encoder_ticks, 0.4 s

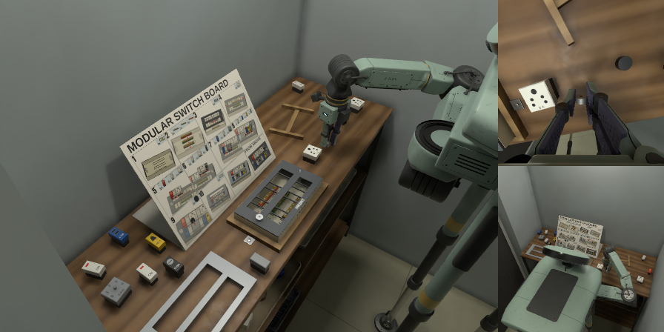R joints 92 96 -73 134 -75 97 57, 535 -136 839, 2 0 -100, -24 -97 -1, 17. Torso joints 561. Base. Camera 235 741 1566, 41 -60 -69, -82 -57 1
3092,3140,1213,3567,1196,3148,2701,17,561,0,0,2048

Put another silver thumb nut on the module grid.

3146,3083,1253,3609,1158,3120,2521,8,561,0,0,2048
